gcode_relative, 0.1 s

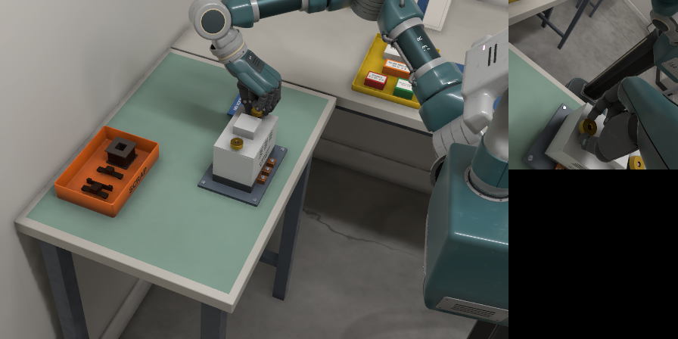R 453 -273 124, 1 0 -100, -100 7 -1, 10, tips 15 28 124, 16 62 124, 7 44 69, -10 40 61, -20 39 55. Base. Camera 294 740 977, 11 -70 -71, -97 -22 7

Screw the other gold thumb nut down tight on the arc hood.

G91 G1 X0.0 Y0.5 Z0.0 A-0.1 B0.0 C-11.9 S0.0
M100 (middle) 0.0 0.0 -1.0
M100 (little) -0.3 0.1 -1.5
